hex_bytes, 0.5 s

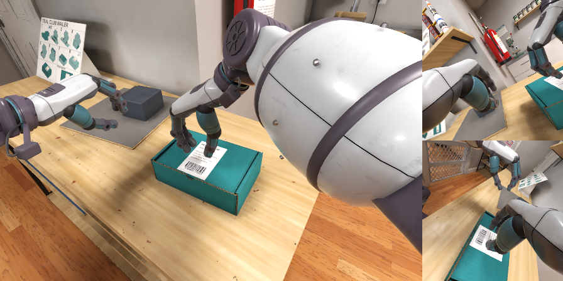R -40 319 384, 2 100 0, -87 2 49, 30, tips 21 33 154, 30 84 155, 6 83 155. L -241 272 456, 29 78 55, -37 62 -69, 20, tips 21 -38 153, 30 -78 154, 6 -78 154. Base. Camera 441, -2 62 79, 100 3 0

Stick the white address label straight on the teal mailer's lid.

8DD801961800800800BF7800800800800800800800800800800800800800800800D43800800800800800800800800800800800800
